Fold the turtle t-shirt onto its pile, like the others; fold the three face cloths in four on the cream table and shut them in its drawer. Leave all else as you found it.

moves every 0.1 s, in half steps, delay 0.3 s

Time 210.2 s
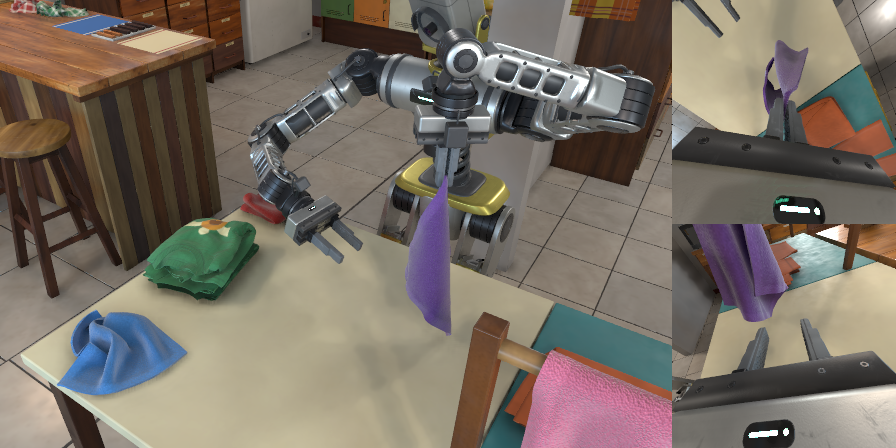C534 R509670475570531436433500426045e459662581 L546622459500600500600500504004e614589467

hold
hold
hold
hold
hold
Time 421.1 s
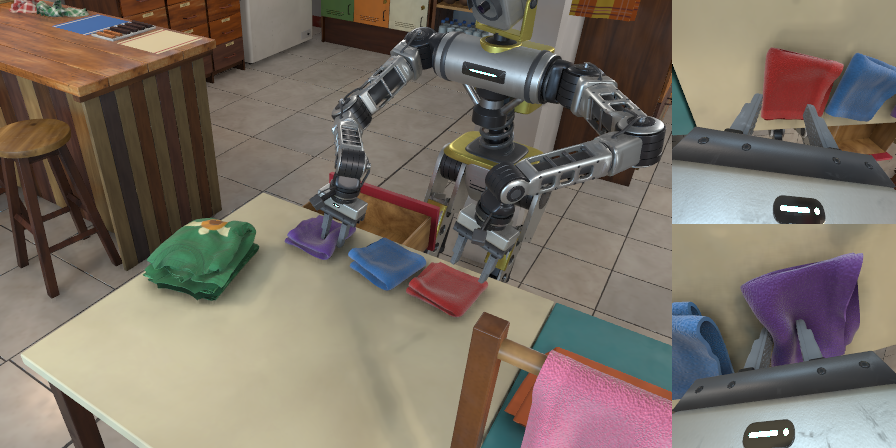C534 R499703531481598504418482554030e512653601 L569685480483598507428483567058e646622500

R494508504500500500496
R494506506
R494506506500500498496
hold
R494506504500500500494
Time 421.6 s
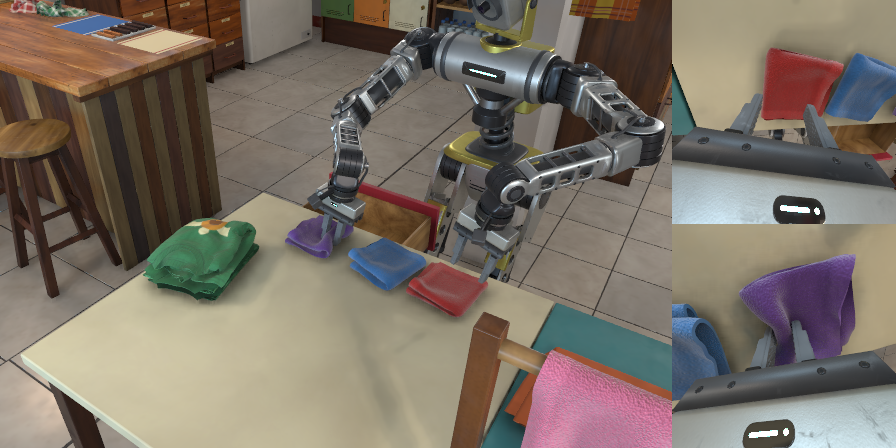C534 R498703531481598504418482555023e511653601 L569685480483598507428483567058e646622500

R492506505
R494506506500500500493
R494506506
R492506505502502500492
R492506505502502500492
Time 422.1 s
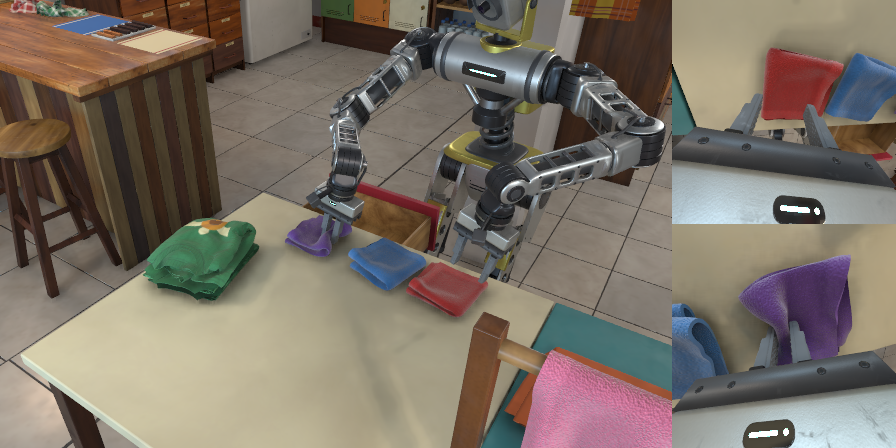C534 R497703532481598503418483554015e510653602 L569685480483598507428483567058e646622500

R492506505500500500493
R494506506500500498493
R496508504500500498494
R496508502
hold
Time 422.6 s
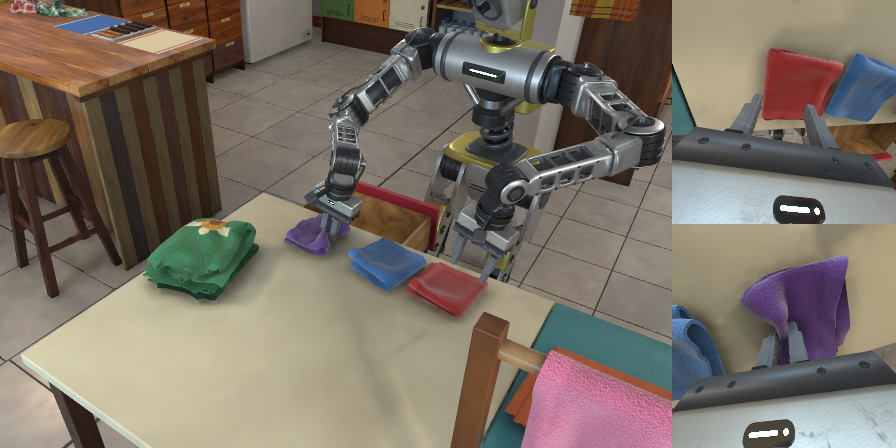C534 R496702533482598503418483555013e510653603 L569685480483598507428483567058e646622500

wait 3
R498494502502500502500
R496488502504502504500
R496484502506502506500
R498480502506500506500
R498476502504500506500
